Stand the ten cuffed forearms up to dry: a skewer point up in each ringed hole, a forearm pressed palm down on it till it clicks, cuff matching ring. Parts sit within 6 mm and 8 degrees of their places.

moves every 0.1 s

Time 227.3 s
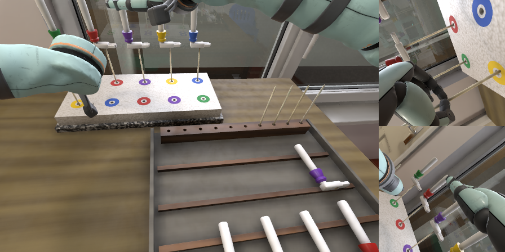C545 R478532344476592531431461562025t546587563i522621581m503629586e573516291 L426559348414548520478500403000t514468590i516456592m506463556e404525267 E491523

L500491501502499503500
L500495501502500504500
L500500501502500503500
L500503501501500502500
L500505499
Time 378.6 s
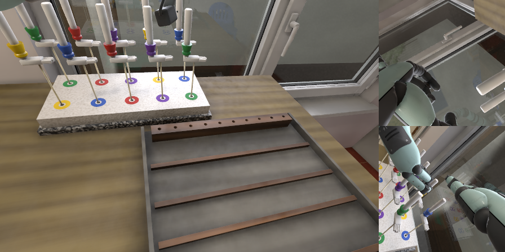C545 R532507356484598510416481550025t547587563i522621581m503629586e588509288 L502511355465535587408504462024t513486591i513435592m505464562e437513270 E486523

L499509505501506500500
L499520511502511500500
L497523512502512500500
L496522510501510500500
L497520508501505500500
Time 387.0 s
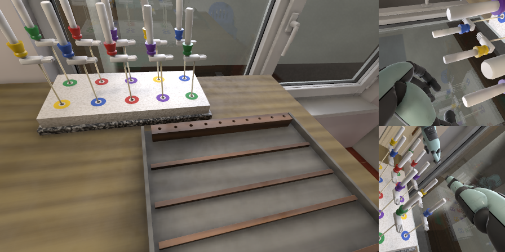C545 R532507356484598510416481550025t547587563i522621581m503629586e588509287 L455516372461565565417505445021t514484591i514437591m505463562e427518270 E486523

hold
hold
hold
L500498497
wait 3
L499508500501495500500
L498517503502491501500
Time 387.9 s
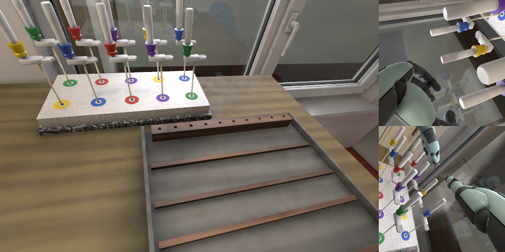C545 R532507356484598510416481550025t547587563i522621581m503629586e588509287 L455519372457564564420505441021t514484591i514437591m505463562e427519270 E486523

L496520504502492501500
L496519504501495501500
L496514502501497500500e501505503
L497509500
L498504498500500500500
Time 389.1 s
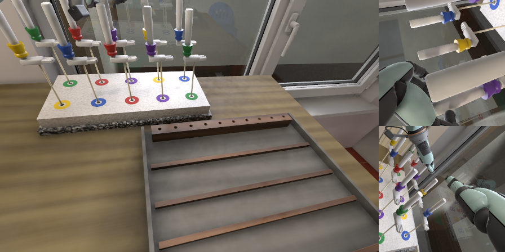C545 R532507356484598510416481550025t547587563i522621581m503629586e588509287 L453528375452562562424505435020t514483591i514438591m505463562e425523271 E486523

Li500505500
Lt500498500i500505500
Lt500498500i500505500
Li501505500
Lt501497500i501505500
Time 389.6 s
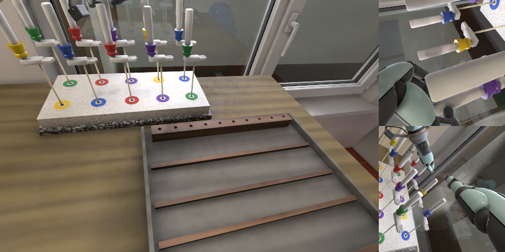C545 R532507356484598510416481550025t547587563i522621581m503629586e588509287 L453528375452562562424505435011t514478591i515446592m505463562e425523271 E486523

Lt501497500i501505500
Lt500496500i500505500
Lt500496500i500505500
Lt500496500i500505500
Lt500499499i500502499
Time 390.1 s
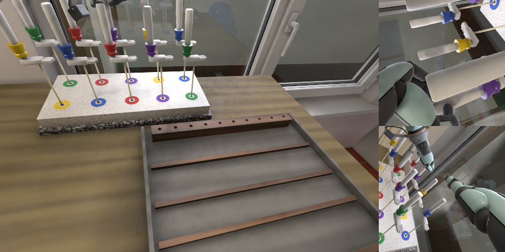C545 R532507356484598510416481550025t547587563i522621581m503629586e588509287 L453528375452562562424505435005t514475592i515452593m505463562e425523271 E486523

Lt500496497i501505496m500500498
Lt501492495i502508494m500500497
hold
Lt501490495i502509495m500500497
hold
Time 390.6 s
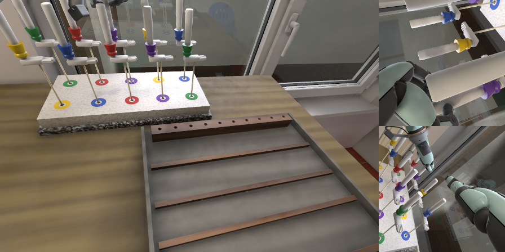C545 R532507356484598510416481550025t547587563i522621581m503629586e588509288 L453528375452562562424505435005t515475591i517452592m506463558e425523271 E486523

Lm500500497
hold
hold
L499499498500501500500m500500498
L500499499499502501500
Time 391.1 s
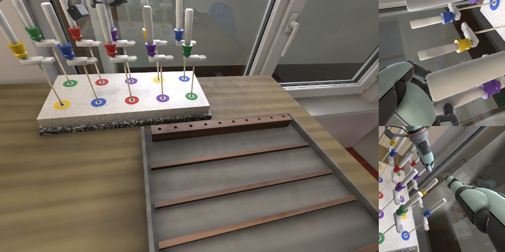C545 R532507356484598510416481550025t547587563i522621581m503629586e588509288 L453528375452562562423505436005t515475591i517453592m506463555e425523271 E486523

L500498500499503501500
L501498500500503500500i500509496m500499498
L501499499500503500500
L500499499500503501500
hold
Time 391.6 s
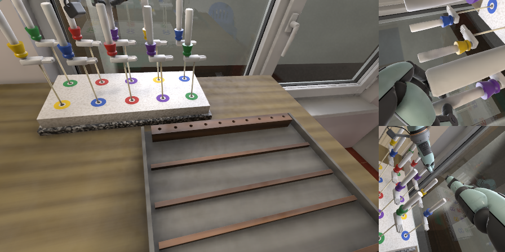C545 R532507356484598510416481550025t547587563i522621581m503629586e588509287 L454528376455562564420504440005t514475591i515452593m506462553e427523271 E486523

L499498498500500500500
hold
hold
L499499497500503500500
L498499497500507500500
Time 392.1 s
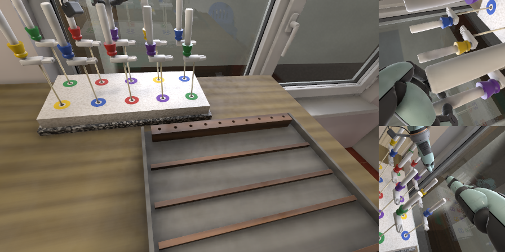C545 R532507356484598510416481550025t547587563i522621581m503629586e588509287 L454528376457562565418503443005t515475591i515452593m506462553e426523271 E486523

L498498498501508500500
L498499498501507500500
L499499498500505500500
hold
hold
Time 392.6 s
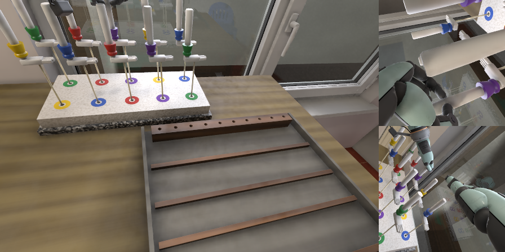C545 R532507356484598510416481550025t547587563i522621581m503629586e588509287 L454528376463562569413504451005t515475591i515452593m506462553e425525271 E486523

Lt501492497i502507496
Lt500497499i500503499
Lt500501500i500499500
Li499498500
Lt500503500i500497500
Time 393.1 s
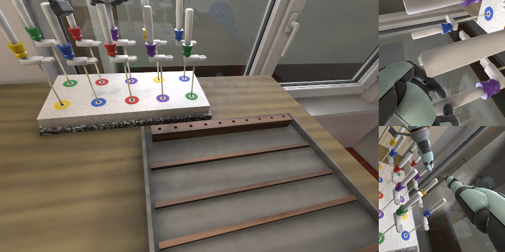C545 R532507356484598510416481550025t547587563i522621581m503629586e588509287 L454528376463562569413504451007t515476591i515451593m506462553e425525271 E486523

L499498497t499505500i499492500m500501503
Lt499509499i499488499m500500505
Lt499509500i499489499m500500505
Lt500504499i499493499m500500505
Lm500501504
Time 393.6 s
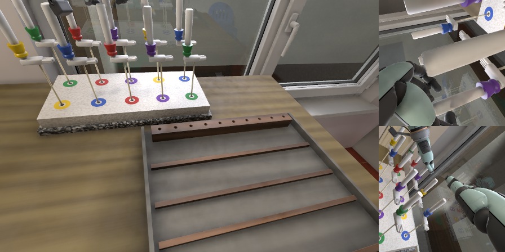C545 R532507356484598510416481550025t547587563i522621581m503629586e588509287 L454528376463562569413503451022t514485591i514438592m506463559e425525271 E486523

Lt500499500m500501503
L499499497t500499500m500500502
L498499497
hold
L498498497
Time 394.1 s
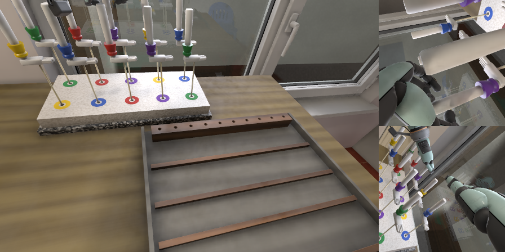C545 R532507356484598510416481550025t547587563i522621581m503629586e588509287 L453528376463562569413503451021t514484590i514437592m506463562e424525271 E486523

hold
hold
hold
L500490495
L502481493
L503472492
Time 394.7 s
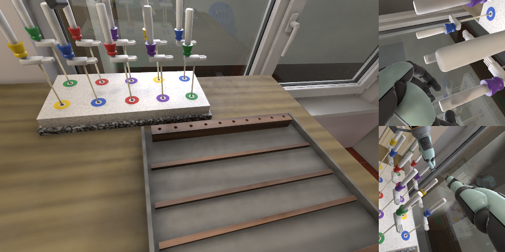C545 R532507356484598510416481550025t547587563i522621581m503629586e588509287 L453525375463562569413503451021t514484590i514437592m506463562e425523271 E486523

L503467488500501500500
L506471474499507499500
L507479461497513498500
L505490457497514498500e467502488
L505499458497514498500
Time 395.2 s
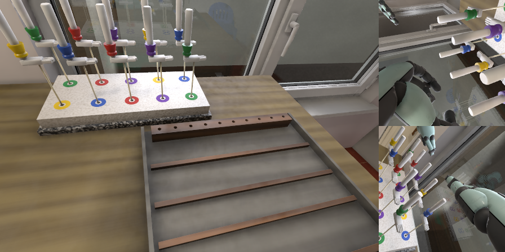C545 R532507356483598510416481550025t547587563i522621581m503629586e588509287 L457512363473564572408504462021t514484590i514437592m506463562e416519266 E486523

L505502464497511499500
L505501473497508499500
L503500485498505499500
hold
hold
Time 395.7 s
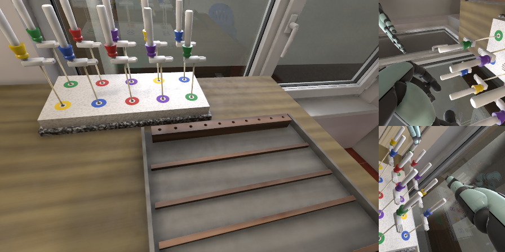C545 R532508356484598510416481550025t547587563i522621581m503629586e588509288 L460513350485567573403504476021t514484590i514437592m506463562e408521263 E486523

hold
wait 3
L500498500
hold
hold
L499499498
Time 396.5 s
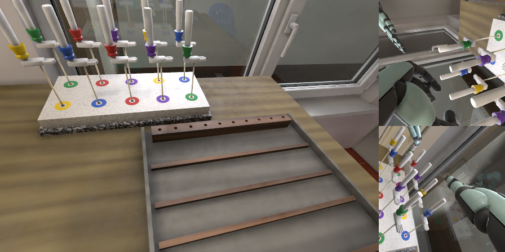C545 R532508356484598510416481550025t547587563i522621581m503629586e588509288 L460513350485567573403504476021t514484590i514437592m506463562e408521263 E486523

hold
R495497495500502500500 L493499495
R487493489500506500500 L482498489
R480490484500508500500 L469498482501500500500
R476488482500509500500 L460498477
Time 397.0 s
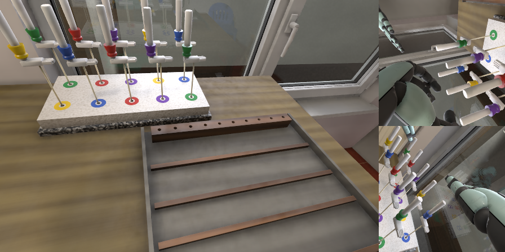C545 R528506353484598511420481557025t547587563i522621581m503629586e589507286 L452513346485567573403504476021t514484590i514437592m506463562e401522259 E486523

R477489483500509500500 L454499475500500501500
R481491486500508500500 L453499474500500501500
R488494491500505500500 L456498476501500501500
L460498478
R500498498 L467499481
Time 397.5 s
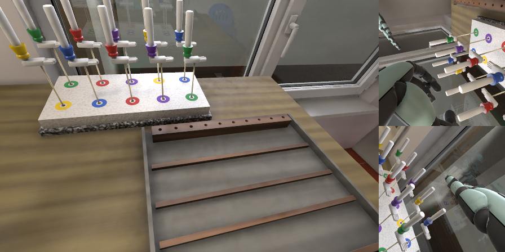C545 R519502348486598513427481566025t547587563i522621581m503629586e588504285 L428514333484565574403504476021t514484590i514437592m506463562e386526245 E486523

L474498485500500501500e489501485
L483498490e494498491
hold
hold
L501498499
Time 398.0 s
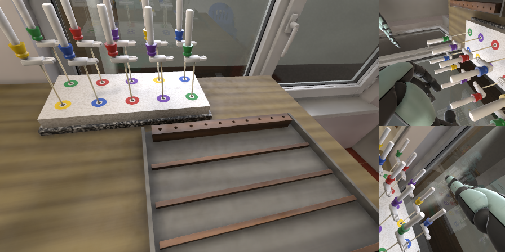C545 R519502347486598513427481566025t547587563i522621581m503629586e588504285 L420513329484565574403503477021t514484590i514437592m506463562e382526239 E486523

hold
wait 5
R501498498
hold
hold
R501499499
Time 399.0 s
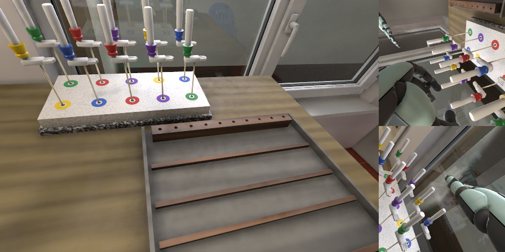C545 R520502347486598513427481566025t547587563i522621581m503629586e588504285 L420513329484565574403503476021t514484590i514437592m506463562e382526239 E486523

hold
hold
hold
hold
hold
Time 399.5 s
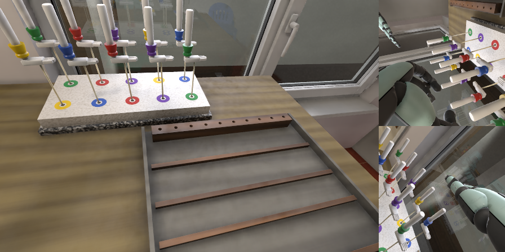C545 R520502347486598513427481566025t547587563i522621581m503629586e588504285 L420513329484565574403503476021t514484590i514437592m506463562e382526239 E486523

done
